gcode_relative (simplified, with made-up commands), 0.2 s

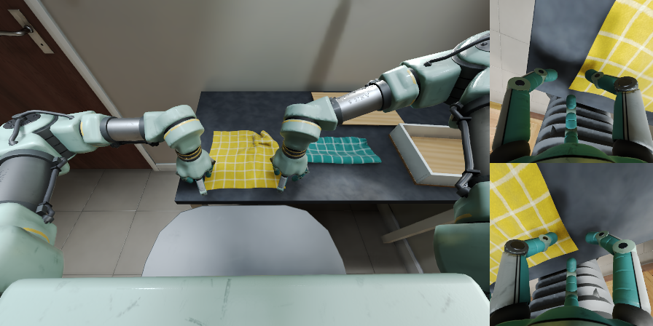R 386 -131 786, 2 -3 -100, -82 -57 0, 51, tips 0 -33 147, 29 16 146, -29 17 147. L 381 138 787, 2 3 -100, 78 -62 0, 50, tips 0 33 147, 29 -17 147, -28 -17 147. Base. Camera 99 0 1279, 58 -1 -81, -1 -100 0

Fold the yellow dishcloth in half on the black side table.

T1 G91 G1 X0.1 Y-0.6 Z-3.3 A0.0 B0.0 C0.0 S50.9
T2 G91 G1 X0.7 Y0.1 Z-3.4 A0.0 B0.0 C0.0 S49.8
